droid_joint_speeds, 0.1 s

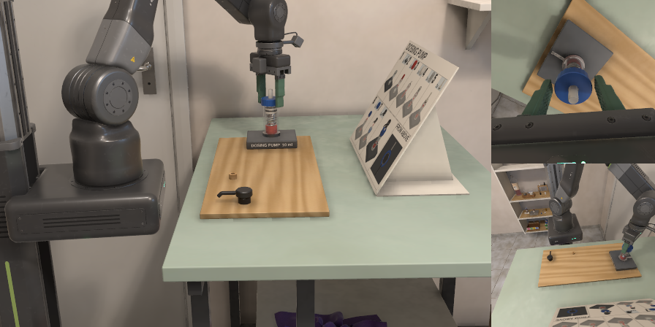R joints -45 36 89 0 55 -168, 443 292 127, 0 0 -100, 55 -84 0, 60. Torso joints 492. Camera 279 -1280 475, 6 95 -31, 100 -7 -3

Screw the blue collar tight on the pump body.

[0.00, 0.00, -0.02, 0.01, 0.03, -0.02, 0.60, 0.000]
